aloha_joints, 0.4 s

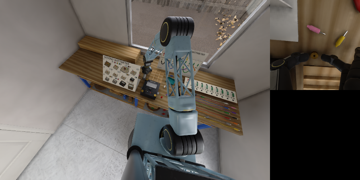R joints -16 54 5 97 -9 29 35, 715 228 772, 1 0 -100, 99 -14 2, 35, tips 0 -30 157, 30 124 157, 0 28 160, -30 125 157. Torso joints 528. Base. Camera 5 216 1662, 48 10 -87, 20 -98 0
[-0.273, 0.936, 0.088, 1.698, -0.163, 0.502, 0.613, 0.23, 0.000, -0.030, 0.157, 0.030, 0.124, 0.157, 0.000, 0.028, 0.160, -0.030, 0.125, 0.157, 0.528, 0.000, 0.000, 0.000]

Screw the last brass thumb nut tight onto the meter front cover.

[-0.274, 0.950, 0.086, 1.693, -0.164, 0.492, 0.613, 0.23, 0.000, -0.030, 0.158, 0.030, 0.124, 0.157, 0.000, 0.028, 0.160, -0.030, 0.125, 0.157, 0.528, 0.000, 0.000, 0.000]
